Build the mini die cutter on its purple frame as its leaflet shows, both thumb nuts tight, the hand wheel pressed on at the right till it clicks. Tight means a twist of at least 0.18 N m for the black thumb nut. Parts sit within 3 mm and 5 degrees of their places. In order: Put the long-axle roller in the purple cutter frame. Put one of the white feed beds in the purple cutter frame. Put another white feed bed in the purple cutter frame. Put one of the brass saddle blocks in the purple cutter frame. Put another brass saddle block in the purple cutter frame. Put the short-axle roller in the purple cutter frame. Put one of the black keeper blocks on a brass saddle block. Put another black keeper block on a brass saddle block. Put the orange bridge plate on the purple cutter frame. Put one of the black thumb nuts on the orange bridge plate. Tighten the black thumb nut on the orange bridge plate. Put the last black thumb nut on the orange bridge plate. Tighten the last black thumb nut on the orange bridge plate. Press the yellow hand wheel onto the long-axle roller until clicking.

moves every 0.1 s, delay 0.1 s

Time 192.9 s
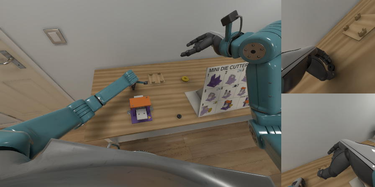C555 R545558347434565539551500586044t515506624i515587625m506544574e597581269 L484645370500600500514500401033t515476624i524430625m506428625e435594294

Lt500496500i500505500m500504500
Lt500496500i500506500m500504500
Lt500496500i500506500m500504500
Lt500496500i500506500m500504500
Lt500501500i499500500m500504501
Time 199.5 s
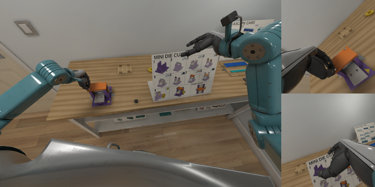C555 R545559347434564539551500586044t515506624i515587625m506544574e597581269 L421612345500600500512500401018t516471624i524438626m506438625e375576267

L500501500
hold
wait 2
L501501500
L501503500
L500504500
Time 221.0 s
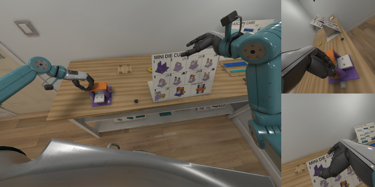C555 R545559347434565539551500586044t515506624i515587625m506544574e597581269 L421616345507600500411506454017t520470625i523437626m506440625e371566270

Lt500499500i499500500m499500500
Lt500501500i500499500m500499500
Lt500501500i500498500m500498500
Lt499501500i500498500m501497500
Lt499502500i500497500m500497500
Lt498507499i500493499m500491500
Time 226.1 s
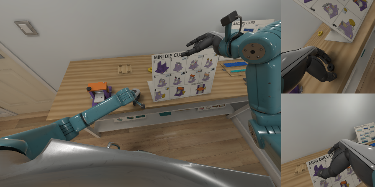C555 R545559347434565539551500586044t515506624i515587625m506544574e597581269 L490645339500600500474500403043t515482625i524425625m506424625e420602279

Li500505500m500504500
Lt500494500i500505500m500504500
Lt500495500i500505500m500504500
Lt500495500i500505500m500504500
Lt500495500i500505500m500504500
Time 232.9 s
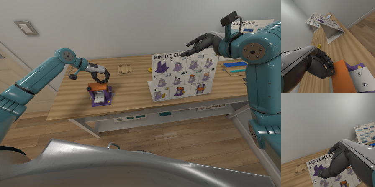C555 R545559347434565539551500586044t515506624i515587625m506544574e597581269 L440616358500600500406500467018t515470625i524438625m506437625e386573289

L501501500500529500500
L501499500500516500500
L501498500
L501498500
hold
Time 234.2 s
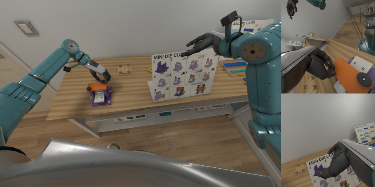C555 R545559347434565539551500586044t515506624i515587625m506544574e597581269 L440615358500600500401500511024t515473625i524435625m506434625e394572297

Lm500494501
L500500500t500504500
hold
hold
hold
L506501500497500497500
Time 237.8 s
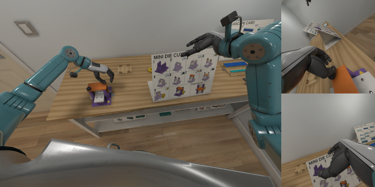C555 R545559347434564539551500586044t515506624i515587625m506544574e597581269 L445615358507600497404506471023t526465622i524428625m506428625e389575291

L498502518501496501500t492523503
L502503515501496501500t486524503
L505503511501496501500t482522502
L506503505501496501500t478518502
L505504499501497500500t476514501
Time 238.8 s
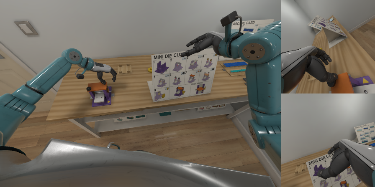C555 R545559347434564539551500586044t515506624i515587625m506544574e597581269 L450615358507600498410505457043t516485625i524428625m506428625e389577290

L482502506501497500500t482499497
L485501513501497500500t486496497
L493500515500497500500t494493499
L500499514500497500500t513494502
L504500512500497500500t516496502
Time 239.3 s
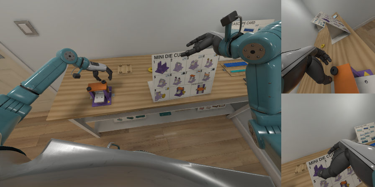C555 R545559347434565539551500586044t515506624i515587625m506544574e597581269 L443616361507600499413505451040t498482622i524428625m506428625e387576288

L508500509500496500500t515497502
L512501505500496500500
L514500498501496500500t506497500
L513500492500496500500t507496500
L508501487500496500500t509497500
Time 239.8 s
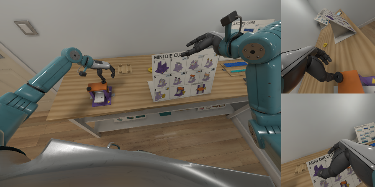C555 R545559347434565539551500586044t515506624i515587625m506544574e597581268 L448616364507600500417506445036t509478624i524428625m506428625e391577290

L502502484500496500500t510501501
L494502486500496500500t508504501
L489502490499496500500t505506501
L486501496499496500500t501507501
L485501502500496500500t498506500
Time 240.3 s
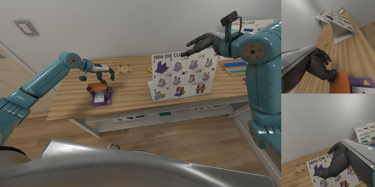C555 R545559347434564539551500586044t515506624i515587625m506544574e597581269 L447616359507600500421505439033t522475624i524428625m506428625e387577286

L486501508500496500500t495507500
L489500513500496500500
L495500516501496500500t492502500
L503500516501496500500t491496500
L510500512501496500500t490491500
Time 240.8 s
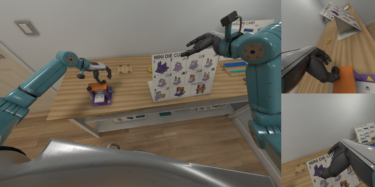C555 R545558347434565539551500586044t515506624i515587625m506544574e597581269 L442616364507600500426505433048t521490625i524428625m506428625e386576286

L515500507501496500500t492486499
L516500500501496500500t498484499
L514500493500496499500t504485499e499501498
L508500488500496499500t507491500
L503500485500496500500t509496501
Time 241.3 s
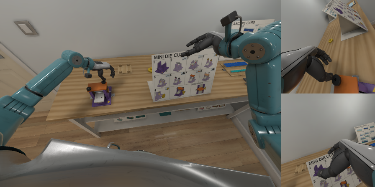C555 R545559347434565539551500586044t515506624i515587625m506544574e597581268 L448616364507600501431506428031t507474623i524428625m506428625e389577288

L495501487500496501500t508502501
L489502490500496500500t506506501
L483501492499496500500t503510502
L478501493499496500500t499513502
L481502495t494515503
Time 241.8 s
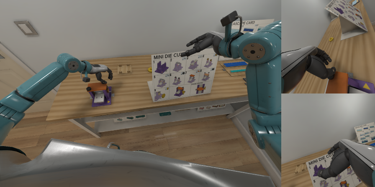C555 R545559347434564539551500586044t515506624i515587625m506544574e597581269 L444616359507600501436506423026t523469623i524428625m506428625e383576283

L489502497t492513502
Lt495505500
L500500499t497500500
Lt498498499
Lt500497500
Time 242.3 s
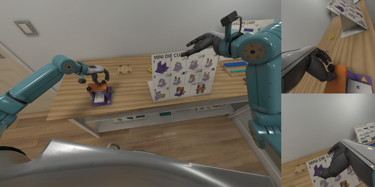C555 R545559347434564539551500586044t515506624i515587625m506544574e597581269 L440616358507600501437505422039t515482625i524428625m506428625e380575280

L501500501
L504499506
L507499510501499501500t500499500
L502500513501496501500
L497500514500494500500
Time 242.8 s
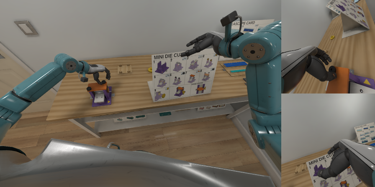C555 R545559347434565539551500586044t515506624i515587625m506544574e597581269 L442616360506600502438505422041t515483625i524428625m506428625e382575282

L498500515500493500500t499493499
L502500515501492500500t499490499
L508500512501492500500t501489499
L512500508500492499500t503489499
L513500501500492499500t505492499
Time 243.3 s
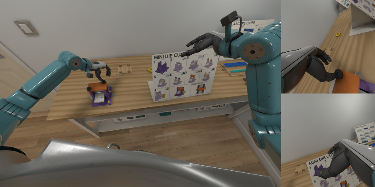C555 R545559347434565539551500586044t515506624i515587625m506544574e597581269 L442616367505600503449505414037t511479624i524428625m506428625e387577285

L512499496500492500500
L509500491500492500500t507498500
L504500488501492500500t504501500
L497500488501492500500t502503500
L492500489500492500500t501505501
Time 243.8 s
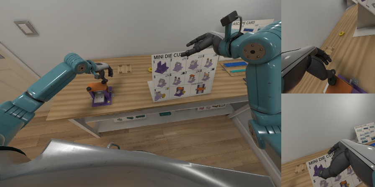C555 R545559347434564539551500586044t515506624i515587625m506544574e597581269 L446616364506600504462506408030t518472623i524428625m506428625e388580285

L488501493499492500500t498507501
L484502496499493500500t496509502
L482502502500493501500t493509501
L482502508500492501500t491508501
L486502514500492501500t490504500
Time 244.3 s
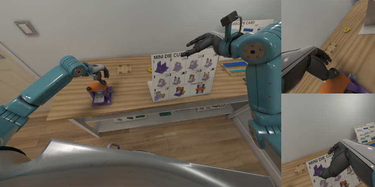C555 R545559347434564539551500586044t515506624i515587625m506544574e597581269 L441616362505600504476505403041t525483625i524428625m506428625e385580281

L493500517501493501500t489496500
L501500516501493500500t491491499
L507500513501492500500t494486499
L512500507500492500500t500487499
L513500501500493500500t503492500
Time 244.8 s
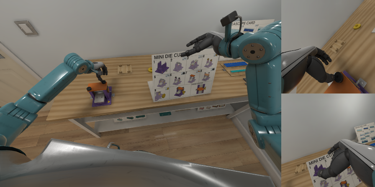C555 R545559347434565539551500586044t515506624i515587625m506544574e597581269 L440616368504600505490506401039t507481624i524428625m506428625e390582284

L512499496500493500500t507495500
L510500490500492500500t508500501
L505501486500492500500t508504501
L498502484500492500500t506507502
L493501482500493500500t504513503
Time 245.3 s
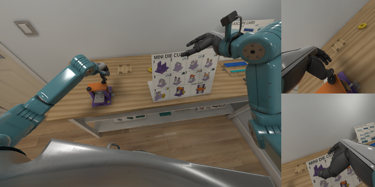C555 R545559347434565539551500586044t515506624i515587625m506544574e597581268 L443616364503600506504506400023t515465622i524428625m506428625e394585284

L491501480499493500500t501519504
L493501482t496525505
L495501486t491531505
L497500488t489537505
Lt487542505e495496498
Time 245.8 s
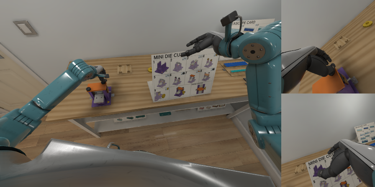C555 R545559347434565539551500586044t515506624i515587625m506544574e597581268 L441616359504600508513507401015t528457620i524428625m506428625e391586280

Lt485541502
L499501500t493502499
Lt499485500
L501500501500500500500t501482500
Lt502485500
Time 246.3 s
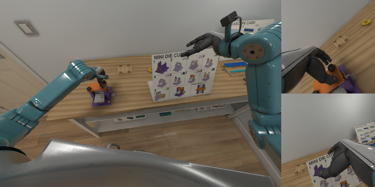C555 R545559347434565539551500586044t515506624i515587625m506544574e597581268 L440616358503600506512506401045t513488625i524428625m506428625e390586280

Lt502493499
Lt501498500i500503500m500503500
Lt500496500i500505500m500505500
Li500505500m500505500
Lt500495500i500505500m500505500
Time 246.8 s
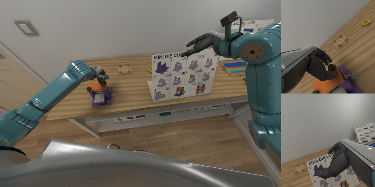C555 R545559347434565539551500586044t515506624i515587625m506544574e597581269 L440616358503600506512506401031t515477624i524431625m506431626e390586280

Lt500495500i500505500m500505500
Lt500496500i500505500m500505500
Lt500501500i500505500m500506500
Lt500501500i500506500m500501500
Lt501492498i499503499m500503498
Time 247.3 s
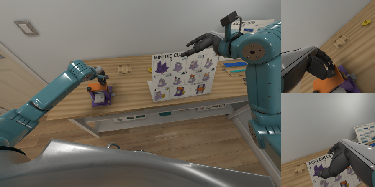C555 R545559347434565539551500586044t515506624i515587625m506544574e597581269 L440616358503600506512506401022t515473625i524437626m506437626e390586280

Lt502478494i498507497m500508496
Lt502474492i498509496m499511495
Lt502477492i498510496
Lt502477492i498511496m499512495
hold
Lt502474491i498512496m500513494
Lt502477492i498510496m500512495
Lt502476492i498511497
L499500500500501500500t502477492i498510497
L499500500500506500500t502476491i498511496
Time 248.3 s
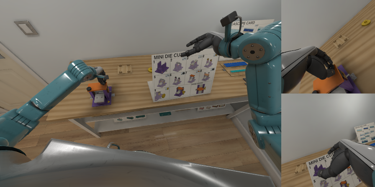C555 R545559347434564539551500586044t515506624i515587625m506544574e597581269 L440617358503600506512506401018t515471624i524439625m506438625e390586280

L498500500500512500500t503473490i497513495m500514494
L498500500500515500500t503470488i497514494m500515493
L499500501500516500500t503469487i497515494
L500500501500516500500
L500500500500517500500t500469487
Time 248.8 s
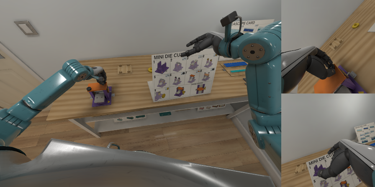C555 R545559347434564539551500586044t515506624i515587625m506544574e597581269 L440617358504600505494506400017t517470624i524438625m507439625e386582279

L500500500500517499500
L501500500500516499500
L501499500500516500500t495469487i497517494
L502499500500516500500
L502499499500510500500t492470488m499511495
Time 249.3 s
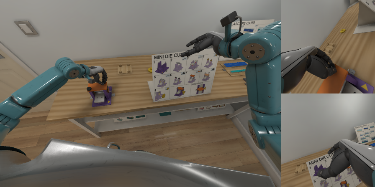C555 R545559347434565539551500586044t515506624i515587625m506544574e597581269 L440617358505600504463506407016t523470624i523437625m507441624e381577278

Lt490470487
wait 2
Lt497478492i499514495m500508496
Lt496492498i500505499m500503499
Lt500501500i500499500m500499500
Lt499501500m500498500
Lt499502500i500498500m500497500
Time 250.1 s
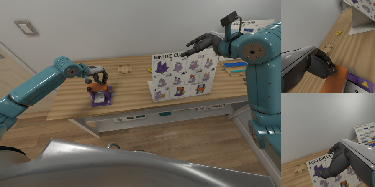C555 R545559347434565539551500586044t515506624i515587625m506544574e597581269 L440616358506600504455506411017t524470624i523436626m505441625e381576278

Lt499502500i500498500m500497500
Lt498505500i500495500m500493500
Lt495508500i500493499m501488500
Lt494506500
Lt494503500m501495500
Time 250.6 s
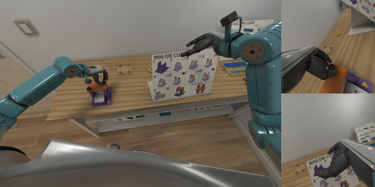C555 R545559347434565539551500586044t515506624i515587625m506544574e597581269 L440616358506600503455506411027t523474624i523432626m505435625e381576279

Li501499500
hold
Lt499500500
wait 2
L501489500500501500500
L503479501499502499500
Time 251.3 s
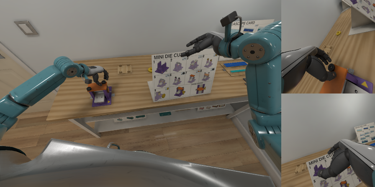C555 R545559347434565539551500586044t515506624i515587625m506544574e597581269 L440616358506600503455506411037t516479624i524427625m506427625e381576279

L509480503497506496500
L516489505494510493500
L520496506493513492500
L521499506493513492500
L521499506493513492500
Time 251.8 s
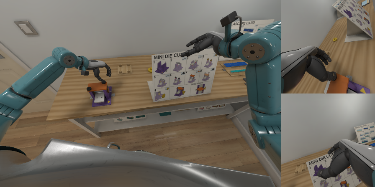C555 R545559347434565539551500586044t515506624i515587625m506544574e597581269 L446609359514599495443503418037t515479624i524427625m506427625e384575285

L520500506492513493500
L520500506492512493500
L520500506492512494500
L519500506493511495500
L517500505493510495500
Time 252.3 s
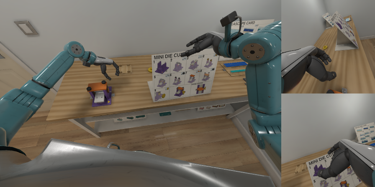C555 R545559347435565539551500586044t515506624i515587625m506544574e597581269 L458609361523594476426501433037t515479624i524427625m506427625e396576296

L512500503495507497500
L508500502497504498500
L504500501499502499500
L501500500
hold
